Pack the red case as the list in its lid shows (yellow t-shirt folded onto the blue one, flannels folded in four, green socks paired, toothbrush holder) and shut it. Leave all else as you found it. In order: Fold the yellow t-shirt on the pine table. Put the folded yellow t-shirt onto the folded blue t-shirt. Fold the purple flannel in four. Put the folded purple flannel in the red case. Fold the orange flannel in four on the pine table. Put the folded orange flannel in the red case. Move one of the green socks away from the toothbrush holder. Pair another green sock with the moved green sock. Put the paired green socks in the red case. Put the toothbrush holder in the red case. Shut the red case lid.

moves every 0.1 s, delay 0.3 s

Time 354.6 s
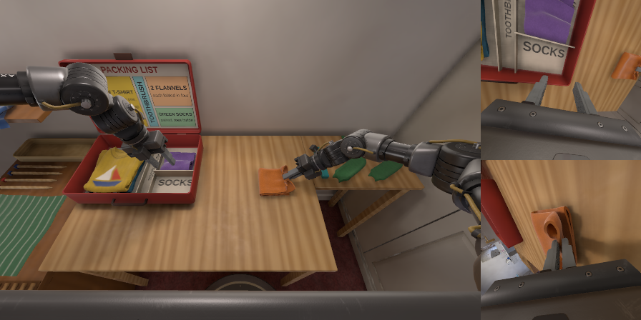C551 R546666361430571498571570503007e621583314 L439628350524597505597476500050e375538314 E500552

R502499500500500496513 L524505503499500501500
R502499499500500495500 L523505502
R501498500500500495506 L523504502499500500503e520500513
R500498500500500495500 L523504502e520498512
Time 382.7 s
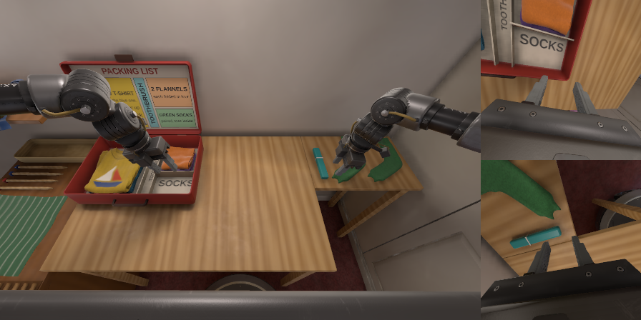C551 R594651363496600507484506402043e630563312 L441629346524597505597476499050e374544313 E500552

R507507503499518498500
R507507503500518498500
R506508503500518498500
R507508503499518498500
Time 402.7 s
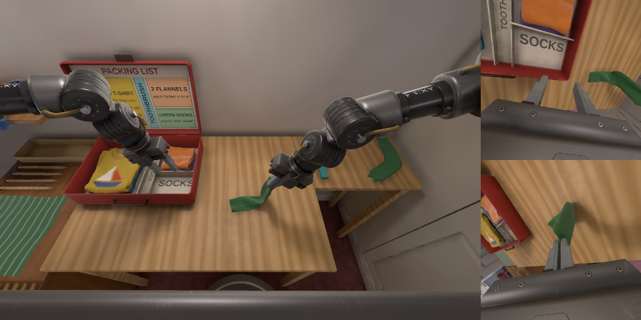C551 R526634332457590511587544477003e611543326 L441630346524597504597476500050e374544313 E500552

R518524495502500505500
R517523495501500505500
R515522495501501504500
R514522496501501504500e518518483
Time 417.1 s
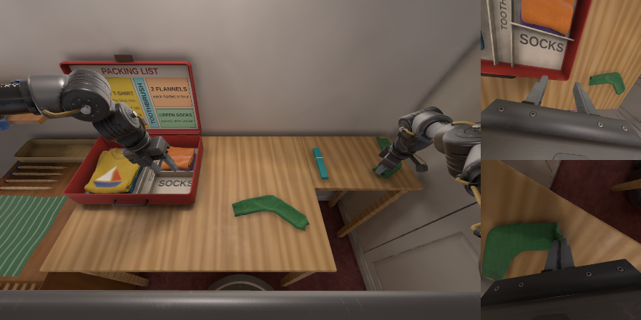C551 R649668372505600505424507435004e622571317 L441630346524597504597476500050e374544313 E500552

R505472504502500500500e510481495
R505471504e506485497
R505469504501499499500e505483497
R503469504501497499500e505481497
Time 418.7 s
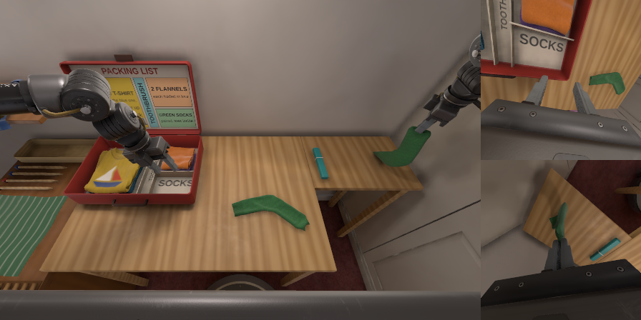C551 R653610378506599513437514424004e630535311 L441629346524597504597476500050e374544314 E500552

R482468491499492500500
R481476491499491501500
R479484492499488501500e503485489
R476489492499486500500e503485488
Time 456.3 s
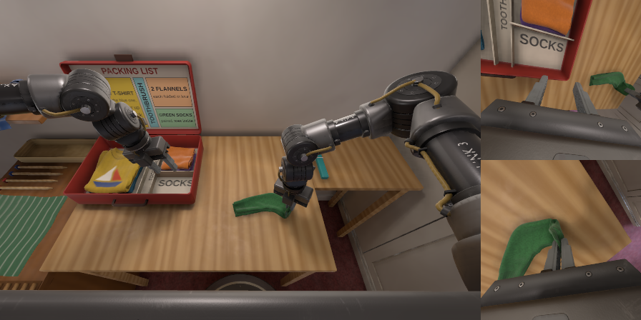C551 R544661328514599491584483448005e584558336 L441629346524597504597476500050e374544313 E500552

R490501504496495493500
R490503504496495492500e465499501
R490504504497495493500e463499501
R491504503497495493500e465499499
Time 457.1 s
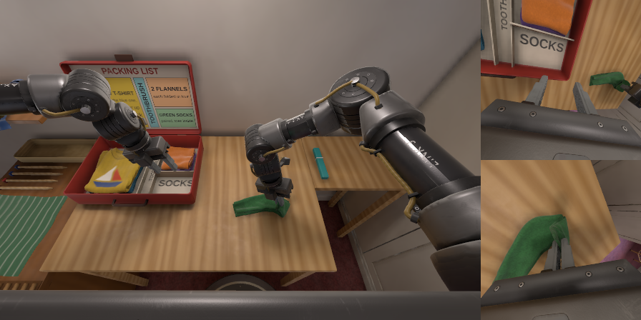C551 R536663332535592484584462462005e557558337 L441629346524597504597476500050e374544313 E500552

R495507501498498495500
R496507501498498495500
R496506501498498495500
R497504500
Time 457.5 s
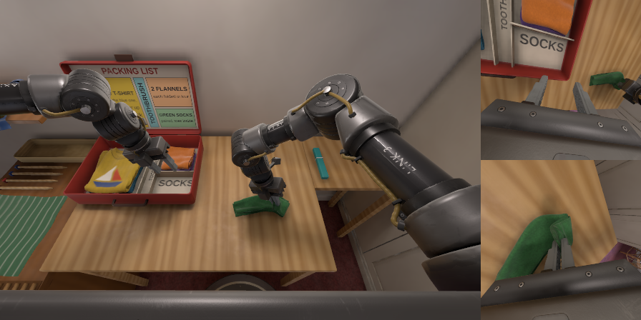C551 R534666333543589482582454466005e547562335 L441629346524597504597476500050e374544313 E500552

hold
R501500500
hold
hold
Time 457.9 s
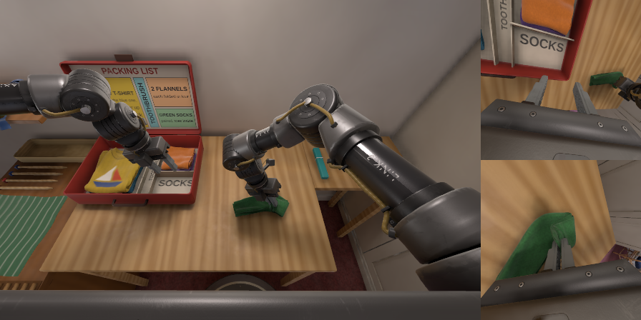C551 R533667333547586481580450468005e542565333 L441629346524597504597476500050e374544313 E500552

hold
R499500503500501499500
R500501505499503498500
R500501505499503498500
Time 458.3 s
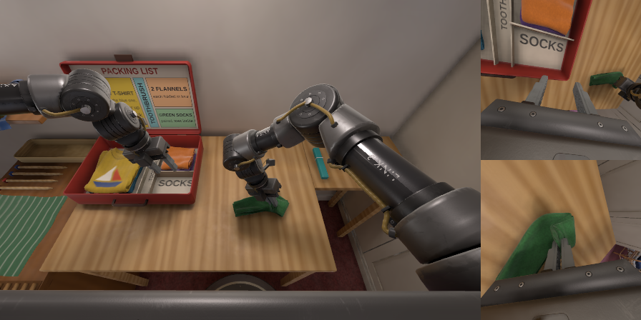C551 R533667333547586481580450468005e542565333 L441629346524597504597476500050e374544313 E500552

R499500504499502498510
R498500502500501499504
R498500502500501499509
R498499501
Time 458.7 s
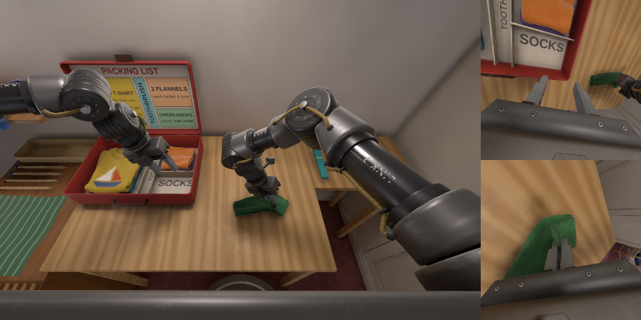C551 R532668335548585478578447466007e539566332 L441629346524597504597476500050e374544313 E500552

R497499501500500500516
R497499501
R498499501
hold
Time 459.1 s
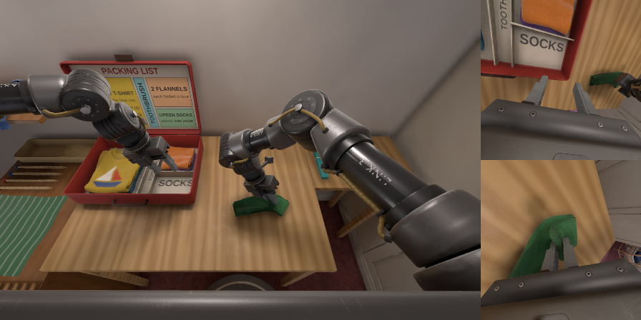C551 R531667336549585478577447465024e537567332 L441629346524597504597476500050e374544313 E500552

hold
R499498501500499501500
R497495502501499502500
R495492503501499502500
R493489504501499502500
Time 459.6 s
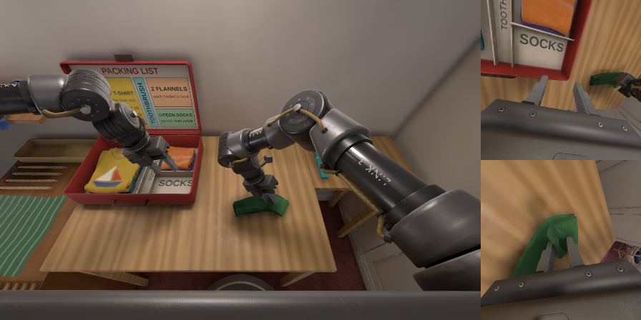C551 R531667336548585478577447465024e537566332 L441629346524597504597476500050e374544313 E500552

R491487505501499502500
R490486504501499502500
R490487503501499502500
R490488502501498503505
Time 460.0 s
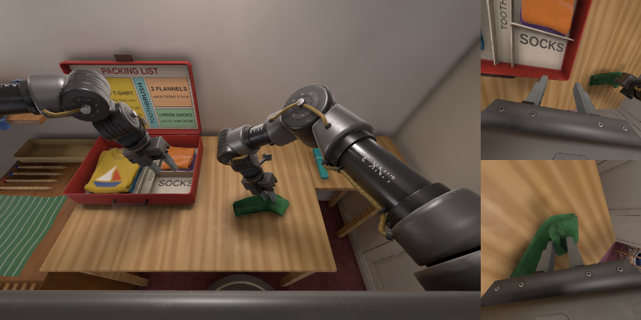C551 R528663338546586480579450466024e537562333 L441629346524597504597476500050e374544313 E500552

R490489501501496505500
R491489501502493506509
R491490500502492507500
R490491499502492508504
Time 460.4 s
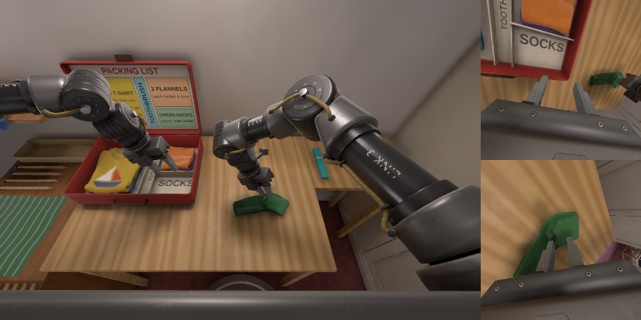C551 R524658339543589483582454467024e538557333 L441629346524597504597476500050e374544313 E500552

R489491499502492508500
R489492499502492508504
R488492499502492508500
R489492498502492507500
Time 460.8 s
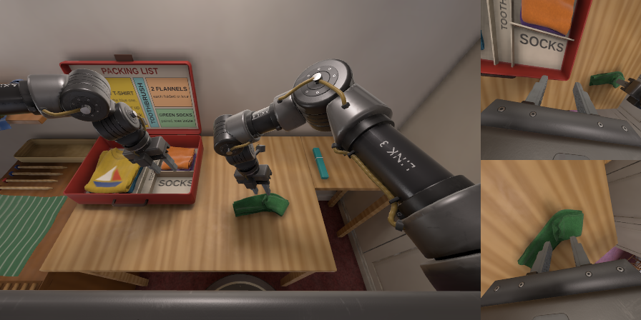C551 R520654339535593490590463476037e542551335 L441629346524597504597476500050e374544313 E500552

R493494498501495504500
R497498499500498502500
hold
hold
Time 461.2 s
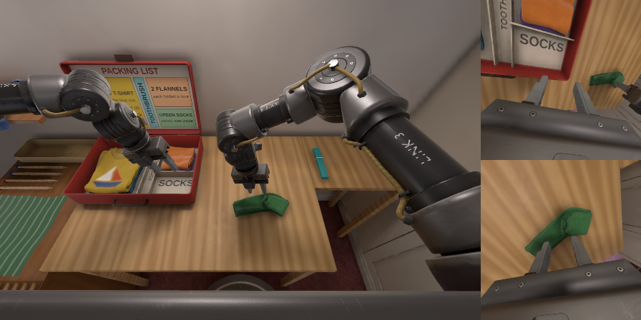C551 R515651338526596496595473486041e545548335 L441629346524597504597476500050e374544313 E500552

hold
hold
hold
R501500500
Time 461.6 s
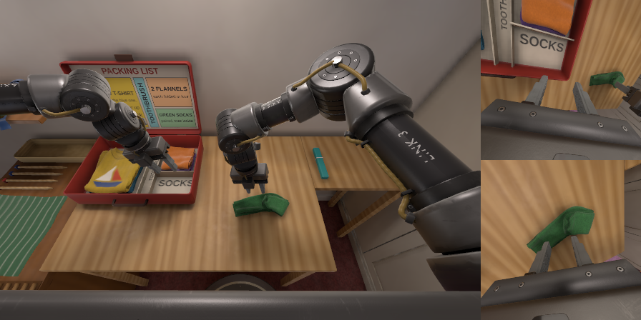C551 R515651338526597496596474486041e546548335 L441629346524597504597476500050e374544313 E500552

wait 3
R491503496500497501503
R482506492500494503504e487500497
R478507490500492504500e487503497
R479507491500491504503e490505498
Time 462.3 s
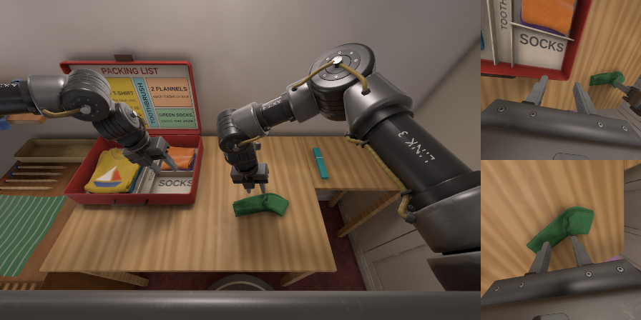C551 R514651338525597497596475487041e545548335 L441629346524597504597476500050e374544313 E500552

R481509491500491504500e491508498
R483509492500492504500e492506499
R485509493500492505500e495505499
R486510494500492505504
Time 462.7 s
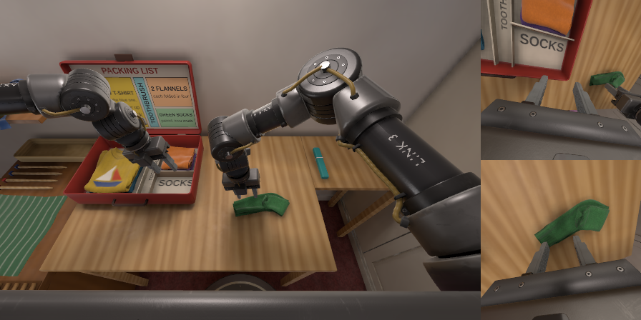C551 R505654334520598499598480499048e540550334 L441629346524597504597476500050e374544313 E500552

R489510495500492504500
R491511496500492504503e501513501
R494510498500492504500e506515502
R497511498500493504500e509515502
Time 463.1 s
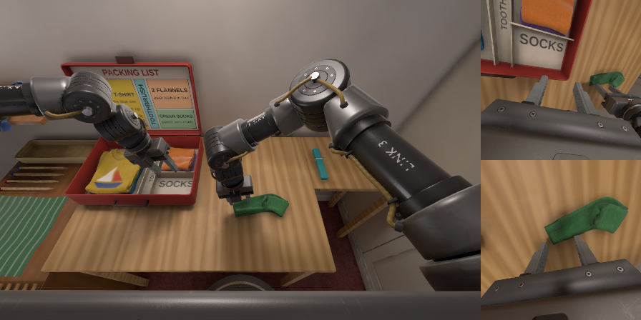C551 R499660331514599501598486511052e538554333 L441631346524597504597476500050e374545314 E500552

R499511500500496503500e506514501
R500514499e504518500
R500515500e501518499
R500516500e503518499
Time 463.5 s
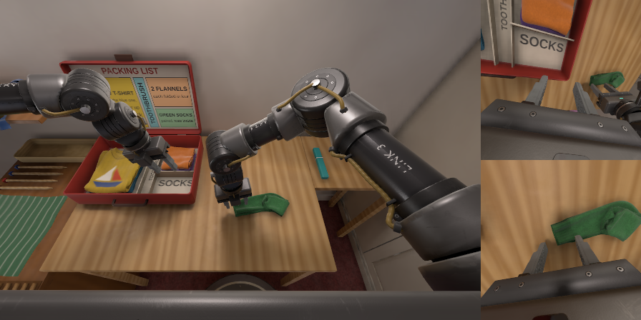C551 R498664330509600502597491520055e541559334 L441630346524597504597476500050e374544313 E500552

R500514500e501519498
R500512499e502517498
R500508500e500511498
R500507500
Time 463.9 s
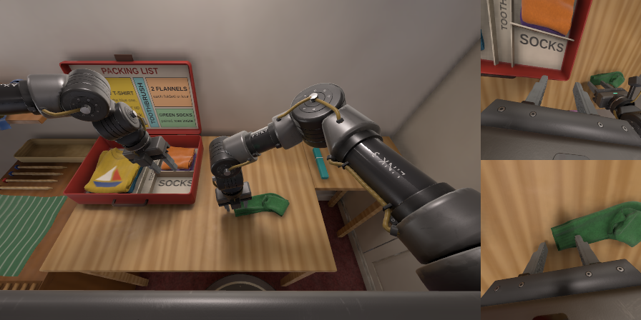C551 R498669330509600501598491520055e542566333 L441629346524597504597476500050e374544313 E500552

R500505501
R500505500
R500503499
hold
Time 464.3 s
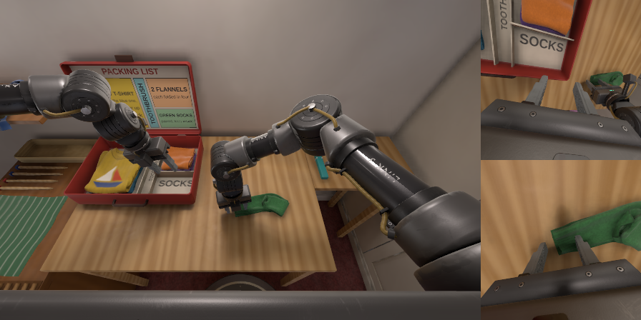C551 R498673331509600502598491520055e542570333 L441630346524597504597476500050e374544313 E500552

hold
R500500500
hold
hold
hold
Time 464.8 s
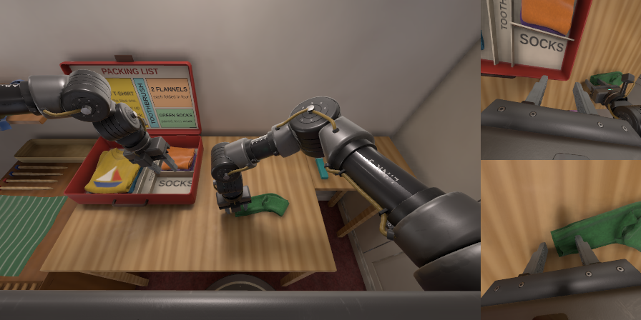C551 R498674330509600502598491520055e542571332 L441630346524597504597476500050e374544313 E500552

R500501500500499500500
R500501500500499500495
R502501500
R503501500500500499490
R504501500
R504501501500500498494
R504501501501500498500
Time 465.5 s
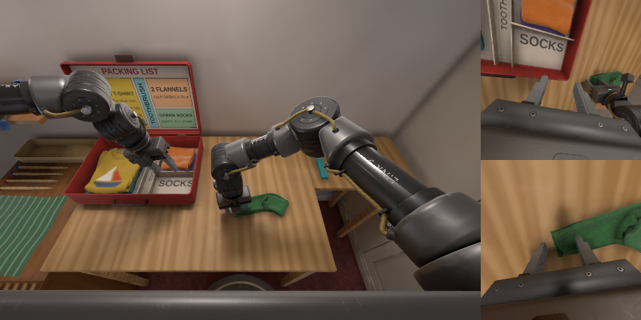C551 R498674331509600502597491521048e542571333 L441630346524597504597476500050e374544313 E500552

R504501501501500498493
R505501501501500497500
R505501501500500496492
R506501501501500496500
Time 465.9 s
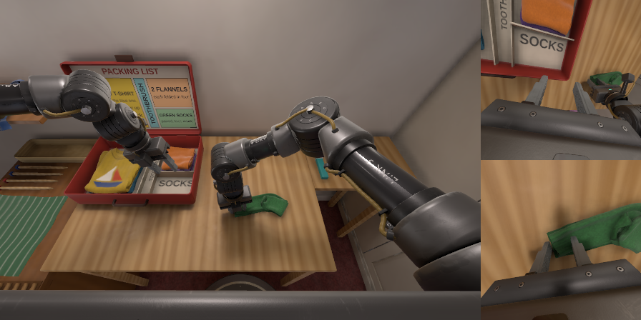C551 R499674331511599503597489521033e541571333 L441630346524597505597476500050e374544314 E500552

R505501501501500497495
R505501501
R504501501500500500493
R505501501499500502500
